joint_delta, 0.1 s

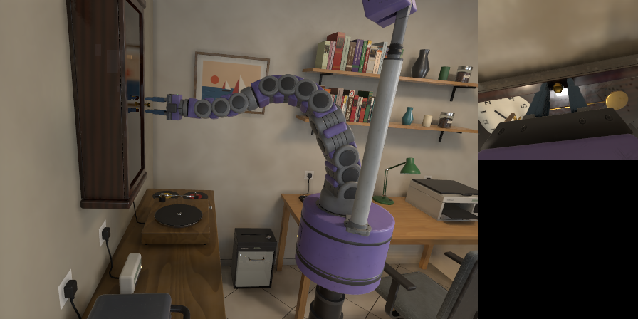R joints -25 10 14 22 -17 -9 -100, 792 181 675, 95 31 0, 0 0 -100, 36. Torso joints 295. Base. Camera 111 1105 790, 30 -92 -27, -94 -33 8

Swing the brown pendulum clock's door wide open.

R500500500500499500500480 B500500500
